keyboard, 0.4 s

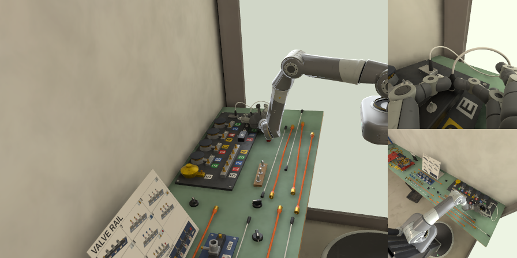R 208 964 1981, -25 11 96, 97 0 25, 4, tips 0 -14 158, 30 95 176, 0 12 160, -30 95 176. Base. Camera 1019, -6 46 89, 99 12 0

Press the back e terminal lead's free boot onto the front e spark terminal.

> a1 r18 w1 x4
